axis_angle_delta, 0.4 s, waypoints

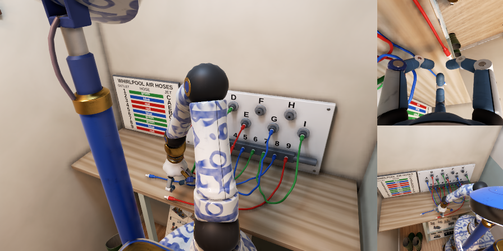R 297 287 961, 6 15 -99, -60 80 9, 26, tips 0 -21 132, 18 11 132, -18 11 132. Base. Camera -292 -167 1655, 73 46 -50, 49 -87 -7

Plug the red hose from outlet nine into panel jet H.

position: -0.4 -0.4 -8.0; rotation: -0.01 0.06 1.00 1.0; gripper: 2.6; index: 0.0 0.0 0.0; middle: 0.0 0.0 0.0
